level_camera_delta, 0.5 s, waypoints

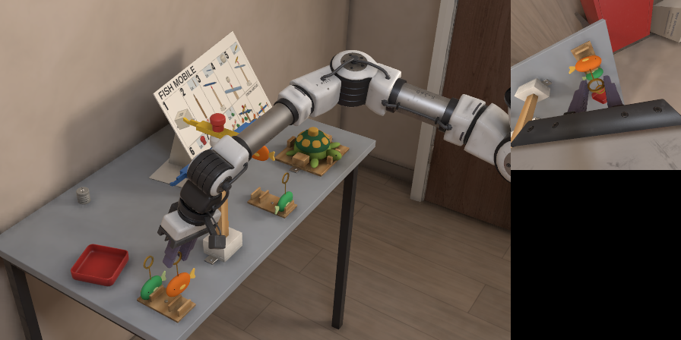R -158 887 992, -34 94 7, -66 -19 -73, 29. Base. Camera 1040, 0 57 82, 100 0 0

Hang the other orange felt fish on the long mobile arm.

R492444504500567499495
